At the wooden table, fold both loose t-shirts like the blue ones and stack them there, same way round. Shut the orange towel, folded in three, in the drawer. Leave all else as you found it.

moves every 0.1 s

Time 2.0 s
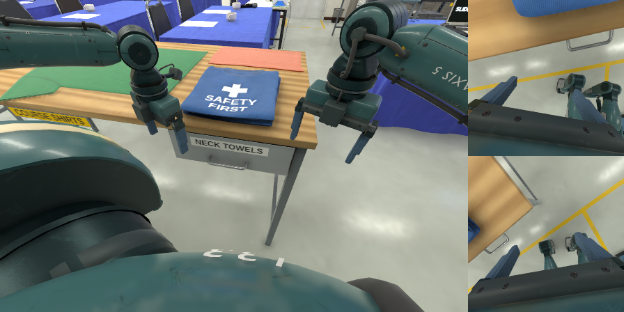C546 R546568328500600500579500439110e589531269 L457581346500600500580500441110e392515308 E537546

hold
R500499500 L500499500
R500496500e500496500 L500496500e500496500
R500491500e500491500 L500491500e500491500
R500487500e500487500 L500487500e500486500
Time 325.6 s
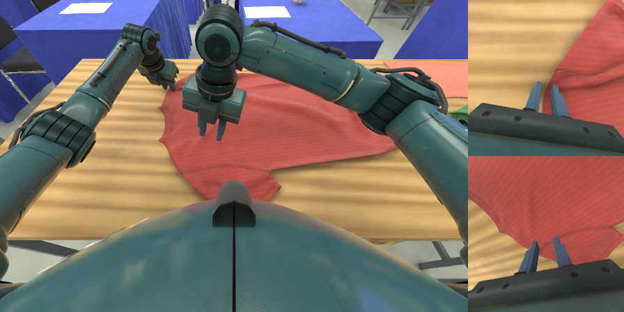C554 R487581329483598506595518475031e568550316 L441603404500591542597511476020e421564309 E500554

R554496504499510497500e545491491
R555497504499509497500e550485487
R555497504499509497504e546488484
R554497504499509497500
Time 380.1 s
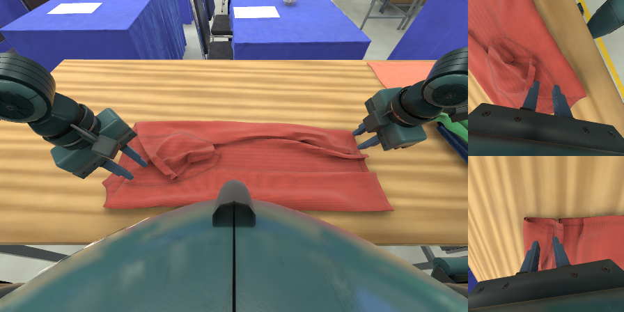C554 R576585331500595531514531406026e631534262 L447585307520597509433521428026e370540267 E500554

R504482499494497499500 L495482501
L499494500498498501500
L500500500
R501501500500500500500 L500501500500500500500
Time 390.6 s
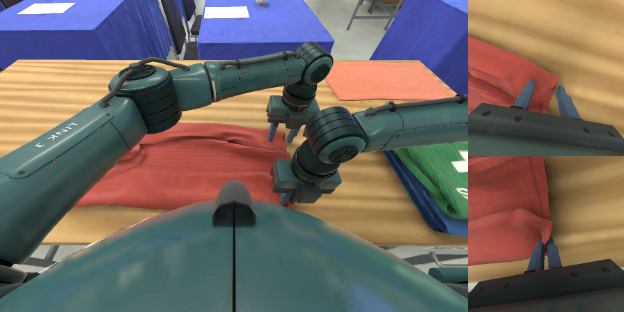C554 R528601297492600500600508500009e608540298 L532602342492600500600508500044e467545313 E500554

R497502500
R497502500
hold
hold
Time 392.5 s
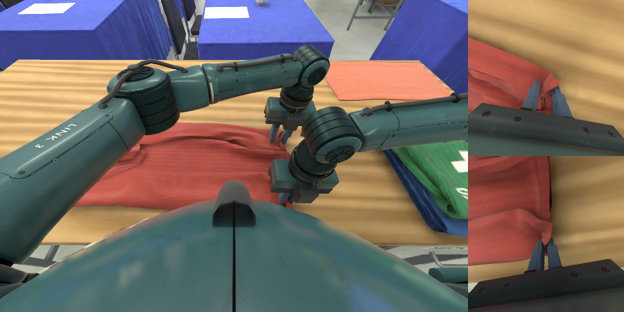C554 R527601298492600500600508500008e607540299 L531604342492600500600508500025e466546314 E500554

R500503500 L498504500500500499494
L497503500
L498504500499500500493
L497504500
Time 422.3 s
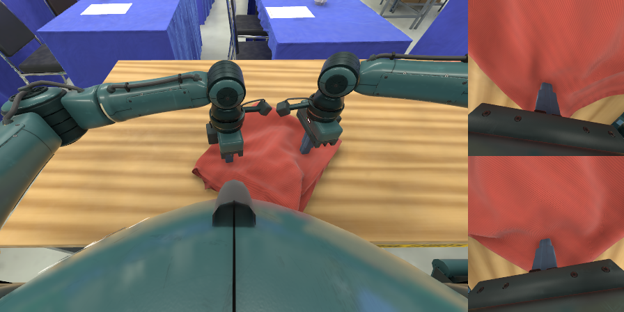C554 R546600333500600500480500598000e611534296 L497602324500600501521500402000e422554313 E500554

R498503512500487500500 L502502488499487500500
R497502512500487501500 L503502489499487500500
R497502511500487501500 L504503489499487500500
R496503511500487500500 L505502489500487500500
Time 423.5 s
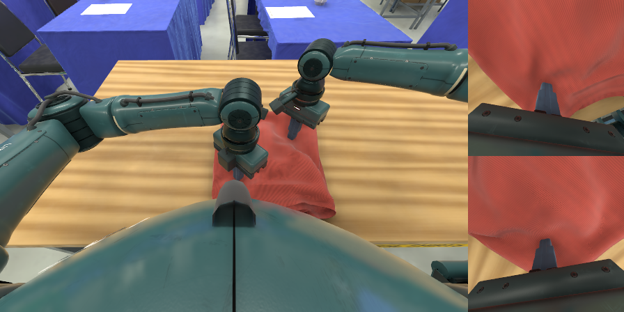C554 R539600345500600500431500573000e602535304 L503602311501600500569500428000e428558313 E500554

hold
L501502499
R500503500
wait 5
B500501500
B499503500
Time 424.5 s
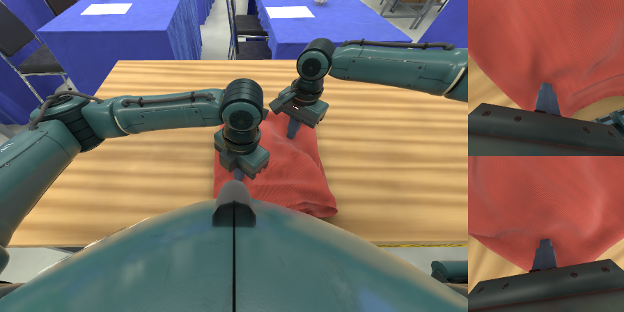C554 R539600346500600500429500571000e601535304 L503602311500600500571500429000e429558313 E500554

B498507500
B496511500
B495515500
B494519500
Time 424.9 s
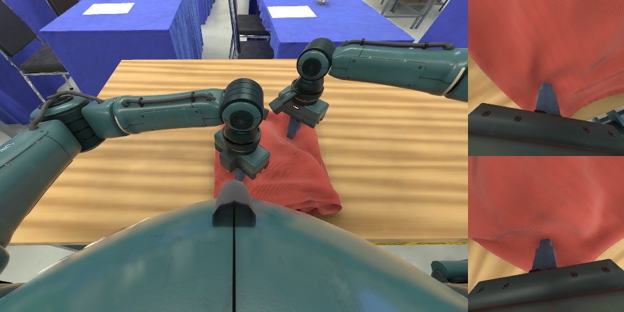C554 R539600346500600500429500571000e601535304 L504602311501600500571499429000e429558313 E500554

B493522501
B492524501
B491527500
B490530500
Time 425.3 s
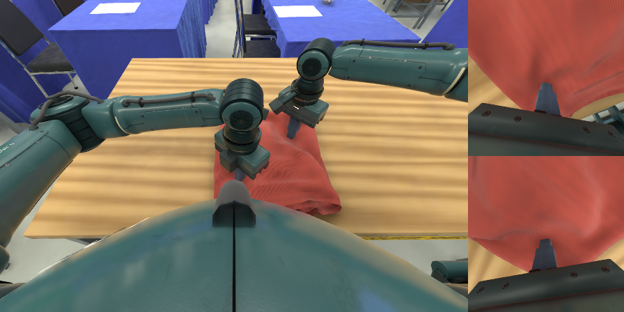C554 R539600346500600500429499571000e601535304 L504602311501600500571499429000e429558313 E500554

B490532500
B489534500
B488535501
B488537501
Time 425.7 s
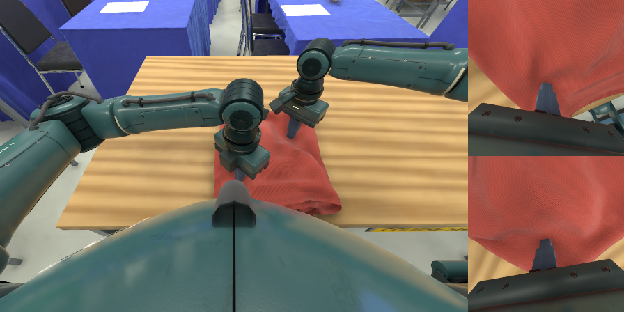C554 R539600346500600500429500571000e601535304 L504602311501600500571499429000e429558313 E500554

B488538500
B488538500
B487538501
B487538501
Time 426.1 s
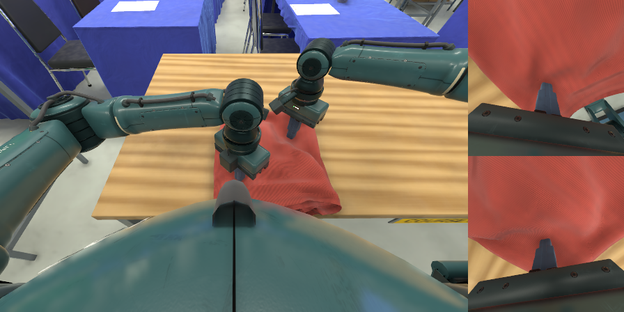C554 R539600346500600500429500571000e601535304 L504602311501600500571499429000e429558313 E500554

B488537500
B489536500
B489535500
B489533500
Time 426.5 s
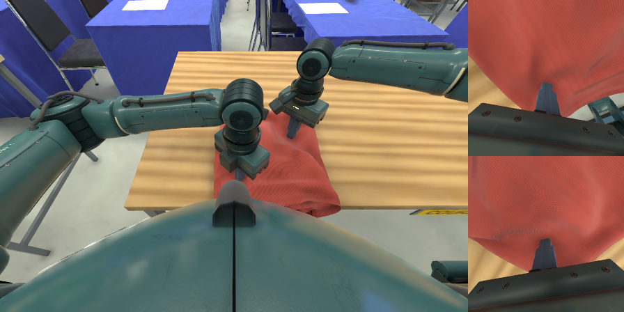C554 R539600346500600500429500571000e601535304 L504602311501600500571499429000e429558313 E500554

B490531501
B491529501
B491526500
B492523500
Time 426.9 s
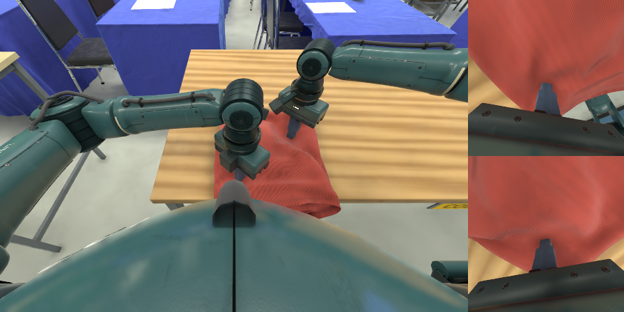C554 R539600346500600500429500571000e601535304 L504602311501600500571499429000e429558313 E500554

B493520500
B495517500
B496513500
B497509500
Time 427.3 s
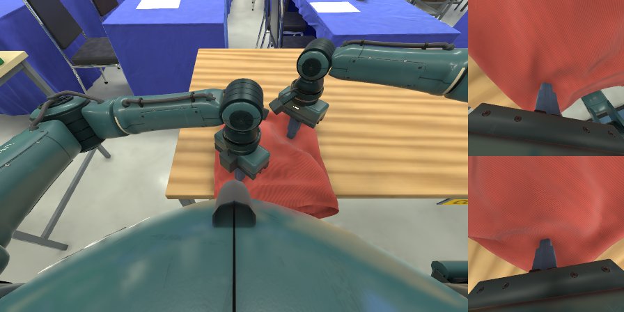C554 R539600346500600500429500571000e601535304 L504602311501600500571499429000e429558313 E500554

B498505500
hold
hold
R500500500500500500500 L500500500500500500500
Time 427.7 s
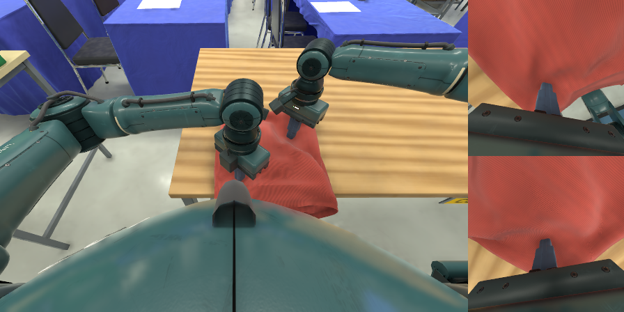C554 R539600346500600500429500571000e601535304 L504602311501600500571499429000e429558313 E500554

hold
hold
hold
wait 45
R500481500500500500510 L499481501500500500510e499478506
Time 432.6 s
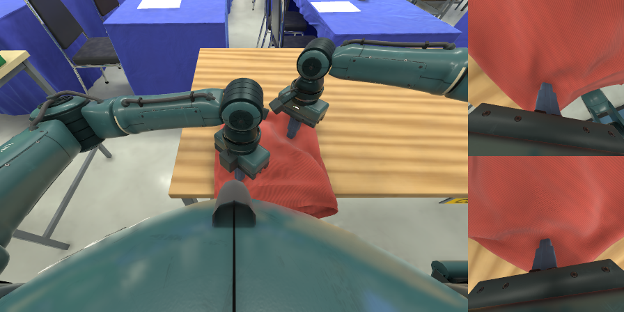C554 R539600346500600501429500571000e601535304 L504602311501600500571499429000e429558313 E500554

R500463501500501500513 L499463501500500500513e499462509
R500463500500506500500 L498463500500501500500e499465507
R500474499500511500506 L496473500500502500504e497475503
R501480499501514501500 L494479502501503500500e495481501
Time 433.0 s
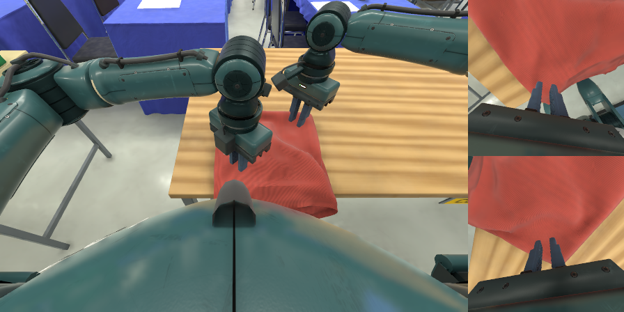C554 R539585346499600501438499578016e602529303 L502587311501600500569500428016e428545316 E500554

R502481498502515501503 L492480502501504500503e493479500
R503484497501515500500 L490482502501504501500e491480500
R503484497501516500503 L488482504501503501503e488481499
R504484496501516500500 L485483504501503500500e486485496
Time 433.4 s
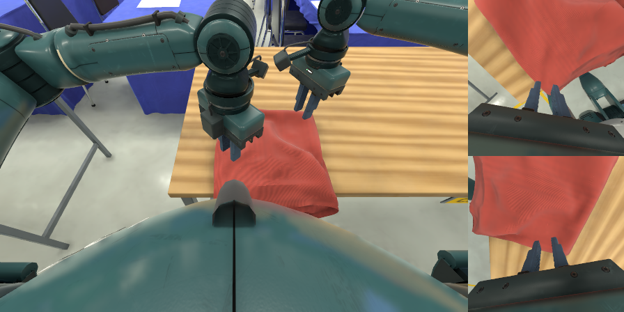C554 R540576344499600503458497591022e604525301 L498578312500600502565501424022e424535315 E500554

R504484495501516501503 L483483504501503500503e482485495
R505487494500516501500 L481486505501503500500e482484493
R507487494501515500503 L480487506501503501503e480481492
R507488493501515500500 L477487506501503501500e478487491
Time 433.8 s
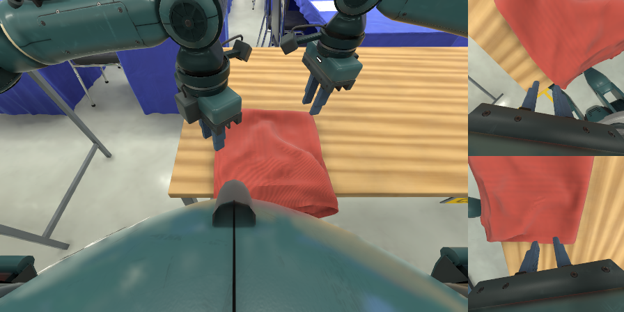C554 R543570342499600505481495598028e606522298 L489571315500600504562503421028e415528312 E500554

R507489492501516501503 L475487506501503500504e478494490
R509491492501516501500 L473490507501504500500e475497488
R509491491501516500503 L472491508501504500503
R510492490501515500500 L469491509501503501500
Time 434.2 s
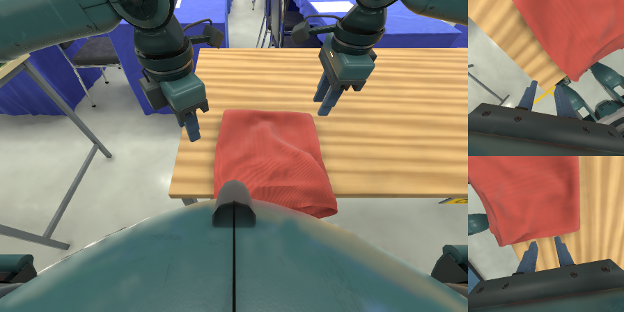C554 R547567338499600506506494600034e610520294 L477567318501600506557504418035e404527307 E500554

R510493490501515500504 L467492509501503501503
R511493489501516501500 L466493509501503500500
R511494488500516501503 L463494510501503500503
R512496488500516500500 L461495511501503501500
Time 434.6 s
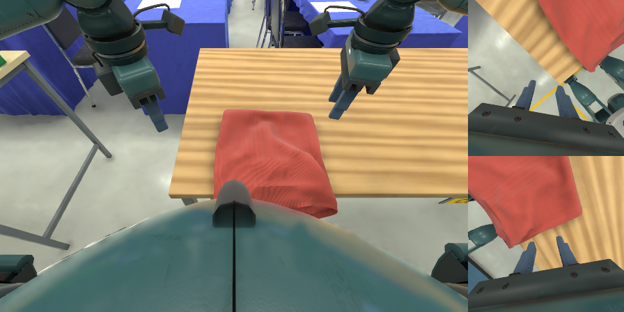C554 R552564333499600507529493595041e615520289 L461564323501600507554506416041e392528299 E500554

R513497488501515500503 L460497511501503501503
R514498486501515501500 L458498512501503500500
R513499486501515501500 L459498511501503500500
R508499492500509500500 L474499507
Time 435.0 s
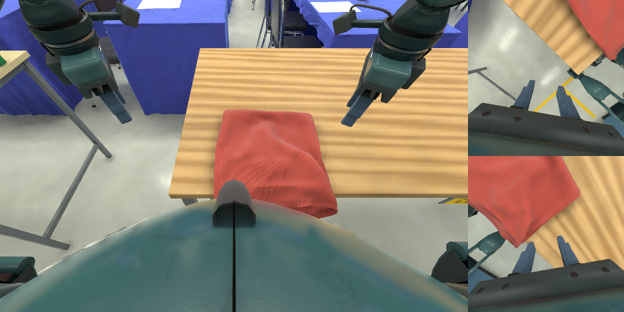C554 R557563328499600509548492587044e620521283 L445563327501600508550507414044e381530288 E500554

hold
hold
R500501500500500500500
hold
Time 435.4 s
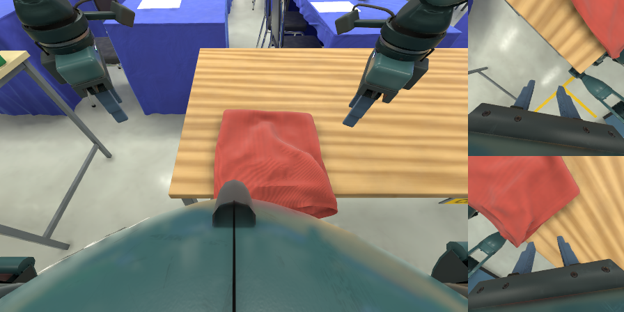C554 R558563327500600509551493586044e621521282 L443563328500600509550507414044e380530286 E500554

R500500500
R500496500e499493499 L500496500e500492499
R500488500e499486499 L500488500e500485499
R500480500e499482500 L500480500e501482501
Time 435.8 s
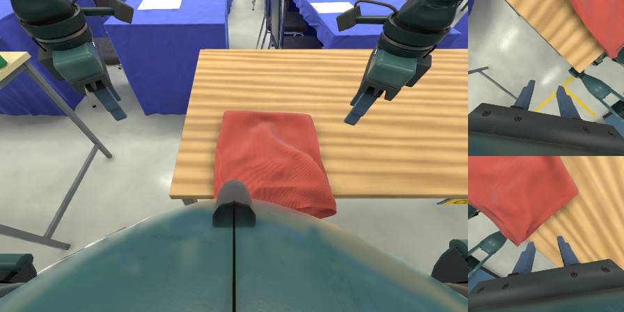C554 R558562327500600509550493586044e621519282 L443562328500600509550507414044e380528286 E500554

R500477500e499481501 L500478500e501481502
R500479500e500480501 L500479500e500480501
R500479500e500478500 L500478500e500478500
R500479500e500478500 L500479500e500478500
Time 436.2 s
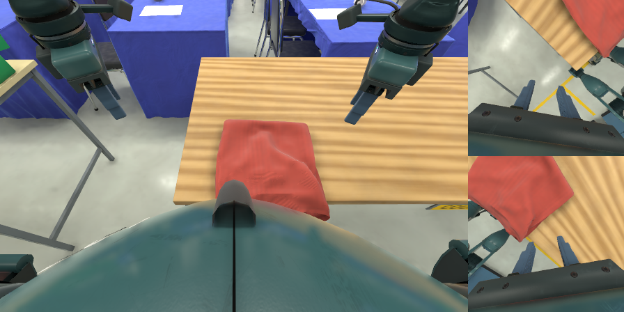C554 R558561327500600509550493586044e620521282 L443561328500600509550508414044e380530286 E500554

R500479500e500479500 L500479500e500479500
R500480500e500479500 L500480500e500479500
R500482500e500480500 L500482500e500480500
R500488500e500484500 L500488500e499484499
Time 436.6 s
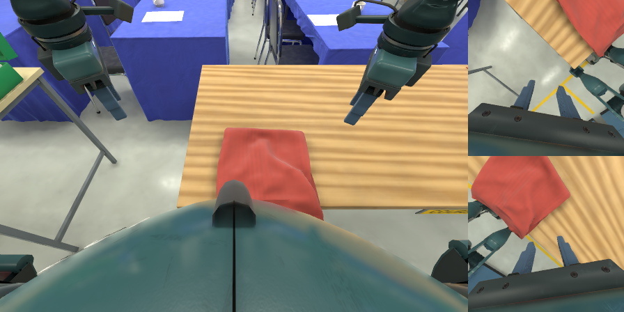C554 R558562327500600509550493586044e620521282 L443562328500600509550508414044e380530286 E500554

hold
R500499500 L500500500
hold
hold
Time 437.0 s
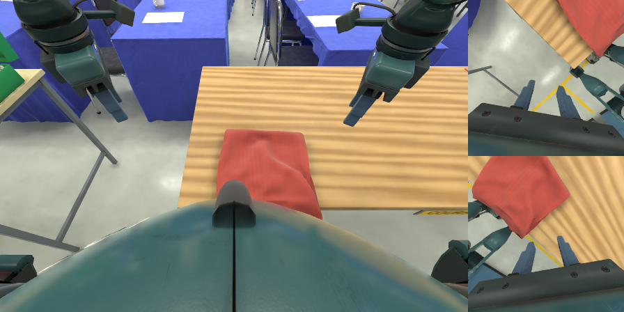C554 R558563327500600509550493586044e621520282 L443563328500600509550507414044e380529286 E500554

hold
R500500500
hold
B500498500
B500497500
B500496500
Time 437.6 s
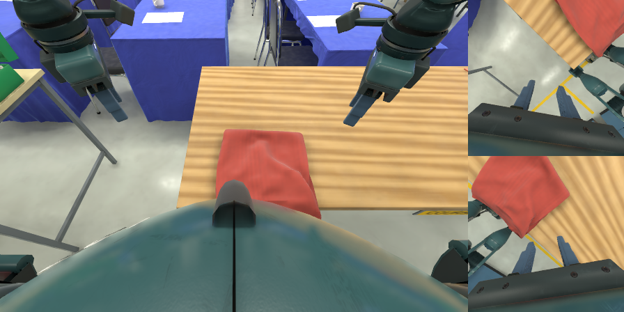C554 R558563327500600509550493586044e620520282 L443563328500600509550507414044e380529286 E500554

B500495500
B500494500
B500492500
B500491500
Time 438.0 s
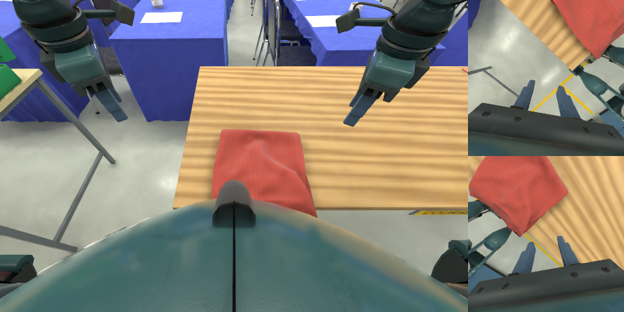C554 R558563327500600509550493586044e620520282 L443563328500600509550507414044e380529286 E500554

B500490500
B500490500
B500489500
B501487500
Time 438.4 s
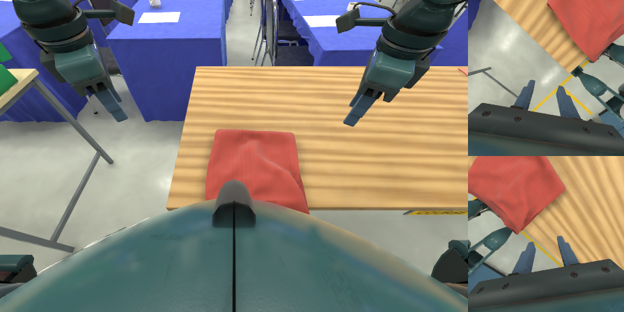C554 R558563327500600509550493586044e620520282 L443563328500600509550507414044e379529286 E500554

B501486500
B500485500
B500484500
B500483500
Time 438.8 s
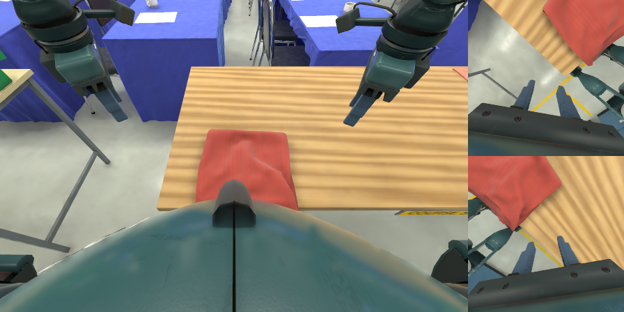C554 R558563327500600509550493586044e620520282 L443563328500600509550507414044e379529286 E500554

B500482500
B500481500
B501480500
B501479500
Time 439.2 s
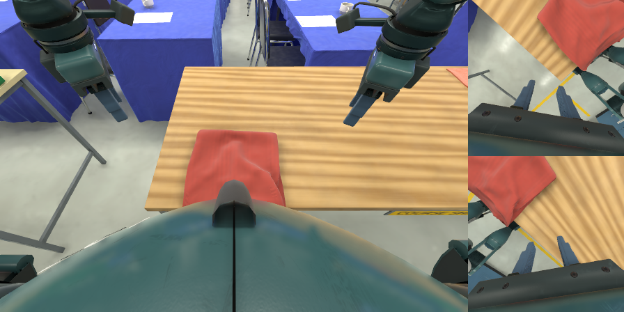C554 R558563327500600509550493586044e619520282 L443563328500600509550507414044e379529286 E500554

B500478500
B500477500
B500476500
B501475501
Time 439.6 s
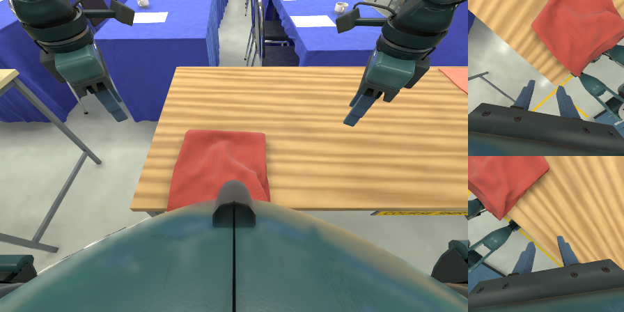C554 R558563327500600509550493586044e621520282 L443563328500600509550507414044e380529286 E500554

B501474501
B501473500
B500473500
B500472500
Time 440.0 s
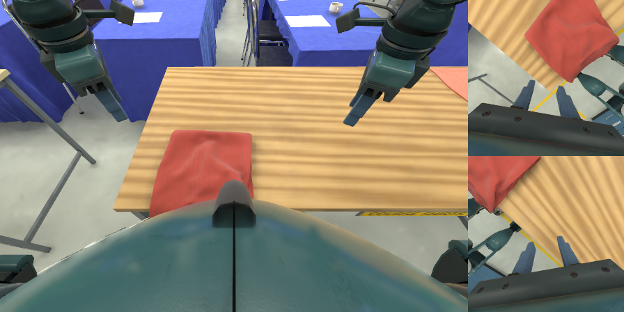C554 R558563327500600509550493586044e620520282 L443563328500600509550507414044e380529286 E500554

B500471500
B501470500
B501469500
B501469500
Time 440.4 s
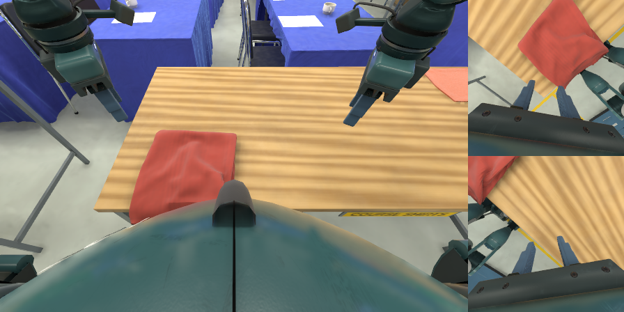C554 R558563327500600509550493586044e619520282 L443563328500600509550507414044e378529286 E500554

B500468500
B500467500
B500466500
B501466500
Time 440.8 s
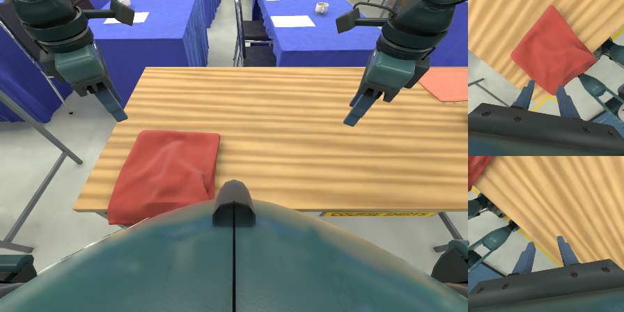C554 R558563327500600509550493586044e619520282 L443563328500600509550507414044e378529286 E500554

B501466500
B501465500
B500464500
B500463500
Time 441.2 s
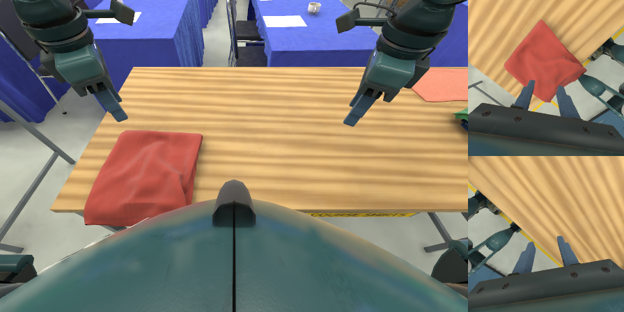C554 R558563327500600509550493586044e619520282 L443563328500600509550507414044e378529286 E500554

B501463500
B501463501
B501462501
B501462500
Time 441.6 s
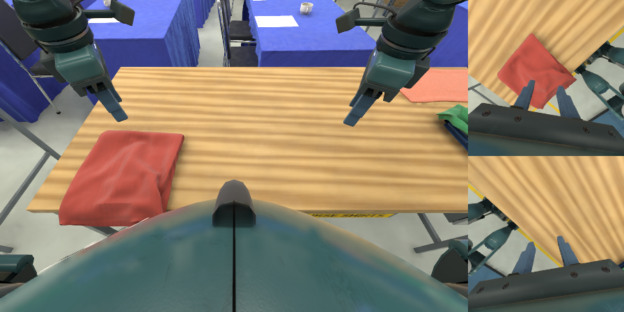C554 R558563327500600509550493586044e621520282 L443563328500600509550507414044e380529286 E500554

B501461500
B500461500
B500461500
B501460500
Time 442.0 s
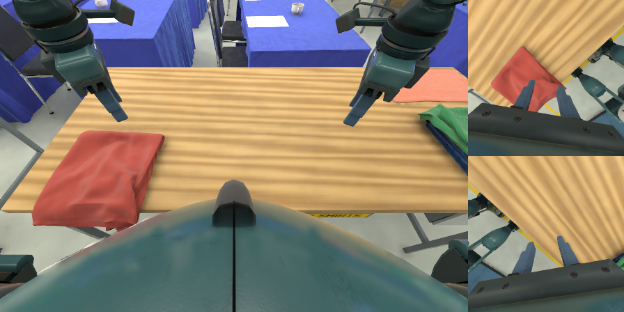C554 R558563327500600509550493586044e618520282 L443563328500600509550508414044e378529286 E500554

B501460500
B501460500
B500460500
B500459500
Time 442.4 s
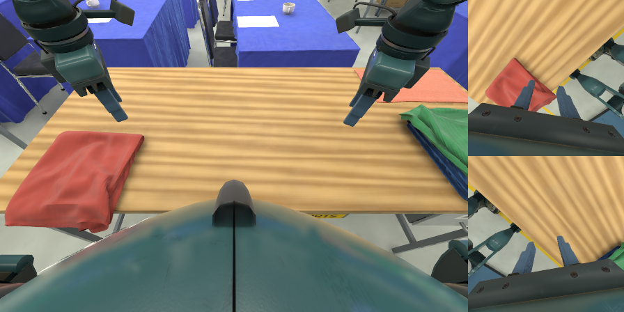C554 R558563327500600509550493586044e618520282 L443563328500600509550507414044e378529286 E500554

B501459500
B501459500
B501459500
B501459500
